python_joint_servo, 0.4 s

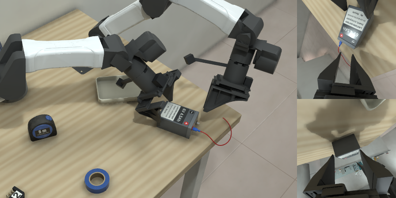R joints 61 61 37 41 113 40, 400 237 53, 64 34 -70, -29 94 19, 75. L joints -15 45 59 75 58 15, 492 312 78, 15 -51 -84, -45 73 -52, 31. Camera 874 -410 921, -44 54 -72, 73 68 6
right.servo_j([1.072, 1.066, 0.646, 0.718, 1.978, 0.693])
right.gripper.move(0.075)
left.servo_j([-0.262, 0.784, 1.031, 1.307, 1.006, 0.255])
left.gripper.move(0.031)

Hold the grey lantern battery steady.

right.servo_j([1.101, 1.205, 0.455, 0.765, 2.074, 0.619])
